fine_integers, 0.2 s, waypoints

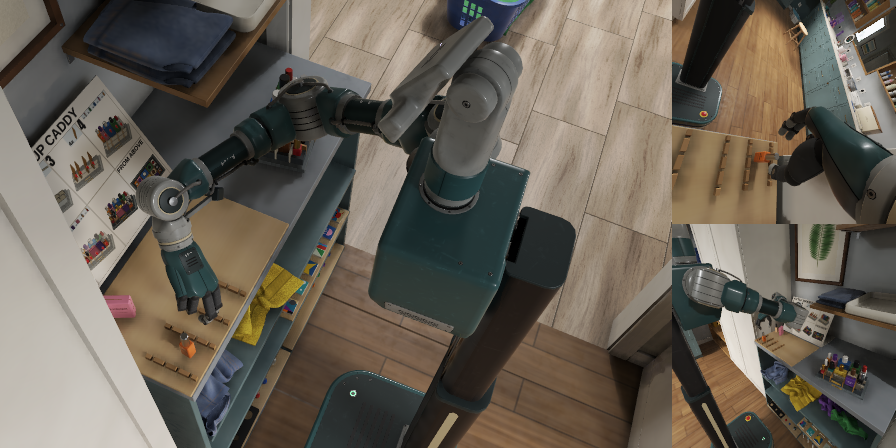R 421 109 151, 10 20 -97, -89 46 0, 48, tips 15 15 125, 24 78 125, 7 78 125, -10 41 66, -21 40 59. Base. Camera 42 571 1321, 15 -52 -84, -93 -36 6
42084,10874,15120,-15278,25149,1780,4779,1518,1531,12470,2373,7800,12515,650,7819,12523,-963,4072,6614,-2141,3954,5920,0,0,0

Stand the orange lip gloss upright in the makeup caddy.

42899,14564,13041,-15996,24871,1747,4765,1454,1472,12468,2370,7752,12518,645,7794,12519,-966,4071,6573,-2123,3953,5889,-2,19,4
